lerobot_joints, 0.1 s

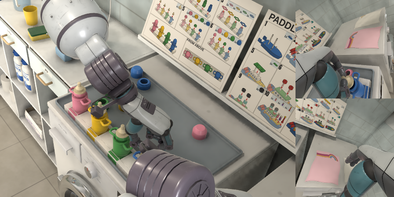R joints 104 65 -72 103 -113 72 -142, 769 -378 304, 1 0 -100, 100 0 1, 119, tips 21 -14 152, 30 130 154, 6 130 154. L joints 119 32 -111 103 -122 49 -118, 755 -19 142, 1 0 -100, -91 42 -1, 0, tips 24 -43 133, 28 -70 135, 9 -55 79. Torso joints 491. Camera 531 -653 912, 23 71 -66, 96 -26 6
{"right_j1.pos": 104.4, "right_j2.pos": 65.1, "right_j3.pos": -71.6, "right_j4.pos": 102.8, "right_j5.pos": -112.8, "right_j6.pos": 72.4, "right_j7.pos": -141.8, "right_grip.pos": 100, "right_thumb_x.pos": 21.3, "right_thumb_y.pos": -13.6, "right_thumb_z.pos": 151.9, "right_index_x.pos": 29.9, "right_index_y.pos": 129.6, "right_index_z.pos": 153.6, "right_middle_x.pos": 5.7, "right_middle_y.pos": 130.3, "right_middle_z.pos": 154.5, "left_j1.pos": 119.4, "left_j2.pos": 31.6, "left_j3.pos": -110.7, "left_j4.pos": 103.2, "left_j5.pos": -121.9, "left_j6.pos": 49.5, "left_j7.pos": -117.5, "left_grip.pos": 0, "left_thumb_x.pos": 23.9, "left_thumb_y.pos": -43.2, "left_thumb_z.pos": 132.7, "left_index_x.pos": 27.6, "left_index_y.pos": -69.6, "left_index_z.pos": 135.1, "left_middle_x.pos": 9.0, "left_middle_y.pos": -55.3, "left_middle_z.pos": 79.0, "t1.pos": 491.1}

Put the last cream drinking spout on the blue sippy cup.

{"right_j1.pos": 104.3, "right_j2.pos": 65.1, "right_j3.pos": -71.6, "right_j4.pos": 102.8, "right_j5.pos": -112.8, "right_j6.pos": 72.3, "right_j7.pos": -141.8, "right_grip.pos": 100, "right_thumb_x.pos": 21.2, "right_thumb_y.pos": -13.5, "right_thumb_z.pos": 151.9, "right_index_x.pos": 30.0, "right_index_y.pos": 129.5, "right_index_z.pos": 153.6, "right_middle_x.pos": 5.7, "right_middle_y.pos": 130.2, "right_middle_z.pos": 154.5, "left_j1.pos": 119.3, "left_j2.pos": 31.4, "left_j3.pos": -111.3, "left_j4.pos": 103.0, "left_j5.pos": -122.3, "left_j6.pos": 48.9, "left_j7.pos": -117.1, "left_grip.pos": 0, "left_thumb_x.pos": 25.0, "left_thumb_y.pos": -46.3, "left_thumb_z.pos": 131.0, "left_index_x.pos": 28.2, "left_index_y.pos": -66.0, "left_index_z.pos": 133.4, "left_middle_x.pos": 9.0, "left_middle_y.pos": -55.6, "left_middle_z.pos": 78.9, "t1.pos": 491.9}
